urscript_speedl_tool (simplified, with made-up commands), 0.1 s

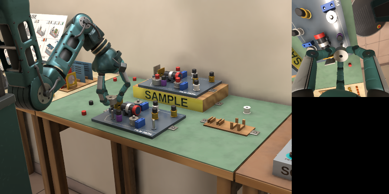R -134 401 1092, 0 100 0, -100 0 -8, 35, tips 0 -24 152, 23 13 152, -23 13 152. Base. Camera 480, -2 35 94, 100 6 0

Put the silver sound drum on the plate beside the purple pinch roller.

speedl(in_tool([0.013, 0.002, 0.042, 0.00, 0.02, 0.08]), a=5)
rq_move(221)
set_thumb([0.000, 0.000, 0.000])
set_index([0.000, 0.000, 0.000])
set_middle([0.000, 0.000, 0.000])
set_base([0.000, 0.000, 0.00])
